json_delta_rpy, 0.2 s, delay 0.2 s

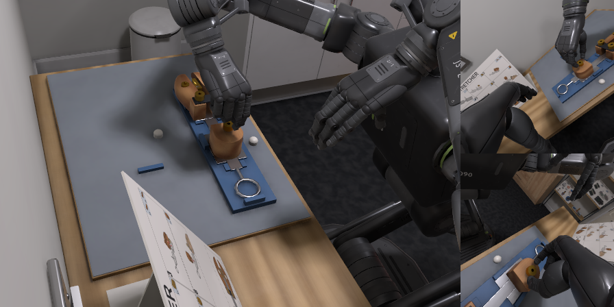R 452 -64 108, 0 0 -100, -40 92 0, 13, tips 15 27 124, 15 67 126, 6 43 74, -10 41 66, -21 39 60. L 310 106 209, 0 0 -100, -100 0 0, 96, tips 15 12 123, 21 -106 124, 4 -106 125, -13 -107 122, -28 -104 102. Camera 715 605 718, -27 -66 -70, -95 30 9

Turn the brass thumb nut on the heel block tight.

{"right": {"position": {"x": -0.4, "y": 0.5, "z": -3.8}, "rotation": {"roll": 0.0, "pitch": -0.1, "yaw": 17.4}}, "left": {"position": {"x": 0.1, "y": 0.4, "z": -0.1}}}
